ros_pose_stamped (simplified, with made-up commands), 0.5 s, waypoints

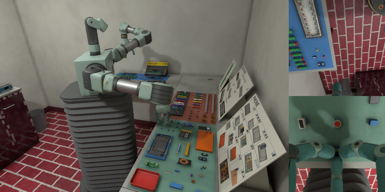R 407 -128 815, 0 0 -100, -80 -60 0, 8, tips 0 -12 133, 10 6 133, -11 6 133. L 165 589 1122, 0 0 -100, 0 -100 0, 142, tips 0 82 147, 71 -41 147, -71 -41 147. Base. Camera 281 -1075 1450, 2 91 -42, 100 -4 -6
right_pose: {position: {x: 0.4070, y: -0.1283, z: 0.8151}, orientation: {x: -0.896, y: 0.445, z: 0.000, w: 0.001}}
right_gripper: {position: 0.0081}
right_thumb: {thumb_x: 0.0000, thumb_y: -0.0121, thumb_z: 0.1326}
right_index: {index_x: 0.0104, index_y: 0.0059, index_z: 0.1327}
right_middle: {middle_x: -0.0106, middle_y: 0.0059, middle_z: 0.1327}
left_pose: {position: {x: 0.1646, y: 0.5889, z: 1.1220}, orientation: {x: 1.000, y: 0.000, z: -0.001, w: 0.001}}
left_gripper: {position: 0.1421}
left_thumb: {thumb_x: 0.0000, thumb_y: 0.0820, thumb_z: 0.1466}
left_index: {index_x: 0.0711, index_y: -0.0411, index_z: 0.1465}
left_middle: {middle_x: -0.0711, middle_y: -0.0410, middle_z: 0.1465}
base: {forward: 0.0000, left: 0.0000, turn_left: 0.000}

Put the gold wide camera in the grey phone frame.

right_pose: {position: {x: 0.4065, y: -0.1304, z: 0.8286}, orientation: {x: -0.896, y: 0.445, z: 0.000, w: 0.001}}
right_gripper: {position: 0.0048}
right_thumb: {thumb_x: 0.0000, thumb_y: -0.0108, thumb_z: 0.1322}
right_index: {index_x: 0.0086, index_y: 0.0043, index_z: 0.1316}
right_middle: {middle_x: -0.0089, middle_y: 0.0053, middle_z: 0.1315}
left_pose: {position: {x: 0.1645, y: 0.5888, z: 1.1221}, orientation: {x: 1.000, y: 0.000, z: -0.001, w: 0.001}}
base: {forward: 0.0000, left: 0.0002, turn_left: 0.000}
